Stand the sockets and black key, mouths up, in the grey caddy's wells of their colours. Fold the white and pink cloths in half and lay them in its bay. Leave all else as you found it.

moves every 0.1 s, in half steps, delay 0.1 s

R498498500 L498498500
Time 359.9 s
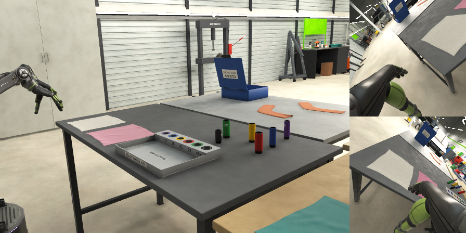C514 R327575636500600500586500551096t515488623i521606624m504606625r487607622l472604602e270552561 L281578734499600500414499448096t515512623i521394624m504394625r487393622l472396602e208546776

R498492500 L498492500
R496478500e500482502 L496478500e500482500
R496460502e500462500 L496462500e500464500
R498450502e500454500 L498452502e500454500
R498454500e500458500 L498456502e500456500
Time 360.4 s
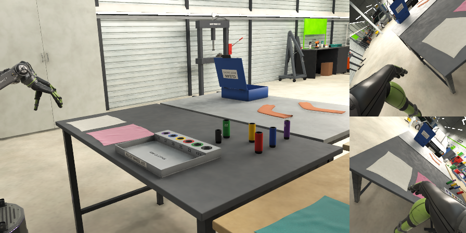C514 R327569636500600500586500551096t515488623i521606624m504606625r487607622l472604602e270548562 L281572734499600500414499448096t515512623i521394624m504394625r487393622l472396602e208542776

R498462500e498462498 L498464500e500462500
R496478500e498476498 L496480500
hold
L496498500
hold
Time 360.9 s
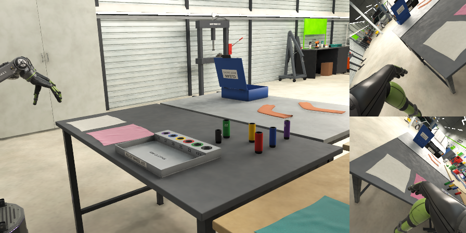C514 R327564636500600500586500551096t515488623i521606624m504606625r487607622l472604602e270540561 L281567734499600500414499448096t515512623i521394624m504394625r487393622l472396602e208534776

R498496500
hold
B501499500
B502496500
B503493500
B505489500
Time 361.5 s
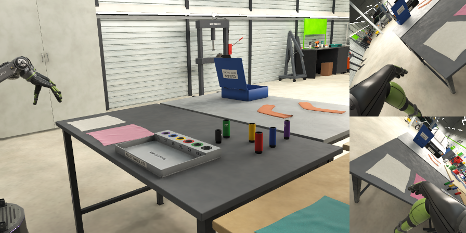C514 R328563636500600500586500551096t515488623i521606624m504606625r487607622l472604602e271540561 L281566734499600500414499448096t515512623i521394624m504394625r487393622l472396602e208534776

B507485500
B509482500
B511479499
R498498500 B513476499
B514472500
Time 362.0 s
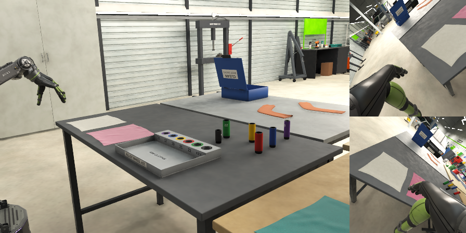C514 R336563631500600500586500550096t515488623i521606624m504606625r487607622l472604602e278541556 L289566729499600500414499448096t515512623i521394624m504394625r487393622l472396602e216534770

B515469500
B516466500
B518463499
B520460499
B521458499
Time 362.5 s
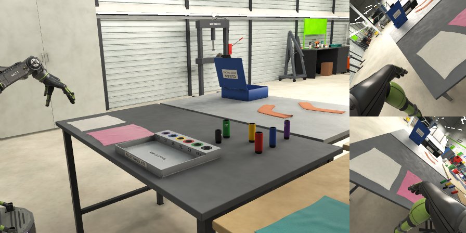C514 R352563620500600500586500550096t515488623i521606624m504606625r487607622l472604602e294541545 L305566718499600500414499449096t515512623i521394624m504394625r487393622l472396602e233534760

B522455500
B524453500
B525450499
B526448499
B527446499
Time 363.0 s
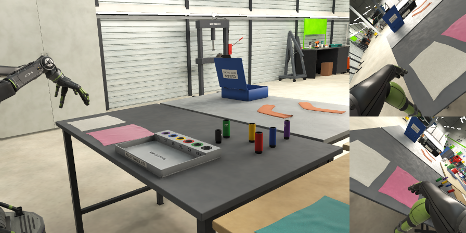C514 R375563605500600500587500550096t515488623i521606624m504606625r487607622l472604602e318541530 L329566703499600500414499449096t515512623i521394624m504394625r487393622l472396602e257534745

B528444500
B528442499
B529441499
B530439499
B531438500
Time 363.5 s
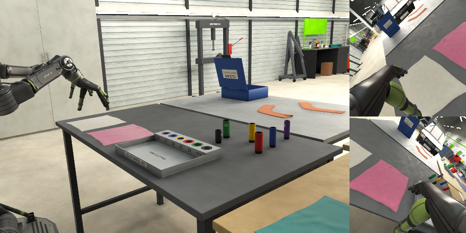C514 R404563585500600500587500550096t515488623i521606624m504606625r487607622l472604602e346540511 L358566683499600500414499449096t515512623i521394624m504394625r487393622l472396602e286534726

B532437499
B532437499
B532436499
B532435500
B532435499
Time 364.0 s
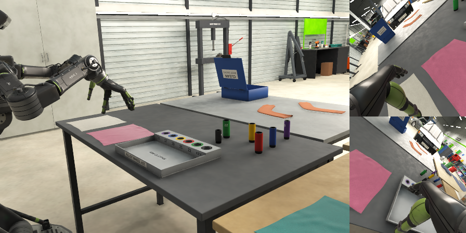C514 R436563564500600500587500550096t515488623i521606624m504606625r487607622l472604602e378541490 L391567662499600500414499449096t515512623i521394624m504394625r487393622l472396602e318534705

B532435499
B532435499
B533435499
B532435499
B532436499
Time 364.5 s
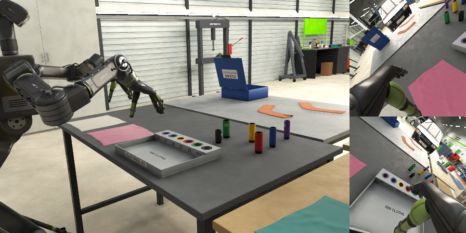C514 R469563541500600500587500549096t515488623i521606624m504606625r487607622l472604602e411540467 L424566640499600500414499450096t515512623i521394624m504394625r487393622l472396602e352534683

B531437500
B531438499
B530439499
B530441499
B529443500
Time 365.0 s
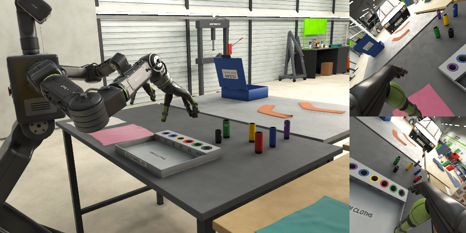C514 R501563519500600500587500549096t515488623i521606624m504606625r487607622l472604602e443540446 L456566618499600500414499450096t515512623i521394624m504394625r487393622l472396602e384534661

B528444499
B527446499
B526447499
B525450500
B523452500
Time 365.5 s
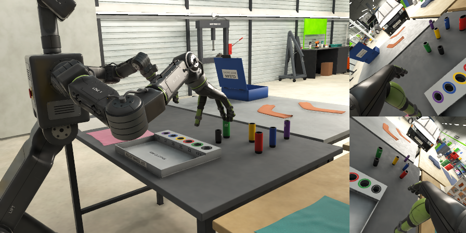C514 R529563500500600500587500549096t515488623i521606624m504606625r487607622l472604602e471540427 L485566599499600500413499450096t515512623i521394624m504394625r487393622l472396602e413534643

B522455499
B521457499
B520460499
B519463500
B517466500
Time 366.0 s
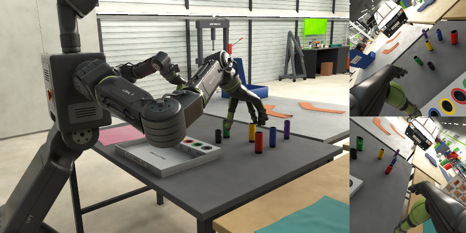C514 R552563485500600500587500549096t515488623i521606624m504606625r487607622l472604602e493540411 L507566584499600500413499450096t515512623i521394624m504394625r487393622l472396602e435534627

B516469500
B514472499
B512475499
B510478500
B509481500
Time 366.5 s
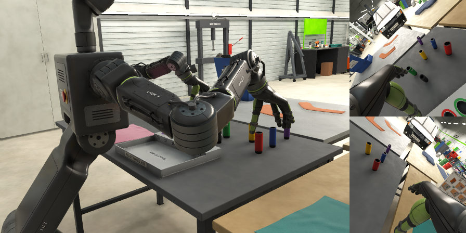C514 R567564474500600500587500548096t515488623i521606624m504606625r487607622l472604602e508540401 L523567573499600500413499450096t515512623i521394624m504394625r487393622l472396602e451534617

B508485500
B506489500
B504492500
B502495500
hold
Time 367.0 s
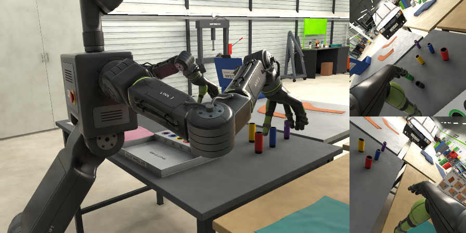C514 R574564470500600500587500548096t515488623i521606624m504606625r487607622l472604602e515541396 L530567569499600500413499450096t515512623i521394624m504394625r487393622l472396602e458534612

hold
hold
hold
hold
hold
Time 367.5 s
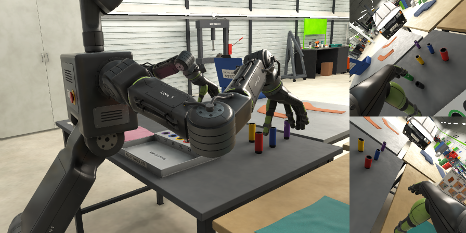C514 R574563469500600500587500549096t515488623i521606624m504606625r487607622l472604602e515540396 L530566568499600500413499450096t515512623i521394624m504394625r487393622l472396602e458534612

hold
hold
hold
Ri501500500r500495501
Rm501500500r500472499l501485506
Ri502500500m502500500r501441477l505454502
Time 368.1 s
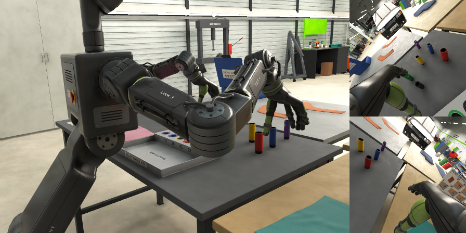C514 R574563469500600500587500549096t515488623i522605624m504606625r487602622l472604603e515540396 L530566568499600500413499450096t515512623i521394624m504394625r487393622l472396602e458534612

Rr502443452l507438477
Rr504469449l505456453
Rl502485461
Rl501500480
hold
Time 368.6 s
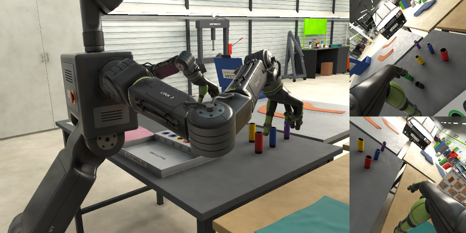C514 R575563469500600500587500548096t515488623i523606624m506606625r490540568l478539564e515540396 L530566568499600500413499450096t515512623i521394624m504394625r487393622l472396602e458534612

R499498506t500509501i500488501m500491500l501500497 L492498505
R502500520t500512501i500485501m500488500 L483494518500498500500
R508502539t500514501i501487500m500488500r500501499 L469490535
R512506565t500512500i501489500m500488500 L453486554500496500500
R515508583t500512500i500488500m500488500 L440486570500494500500
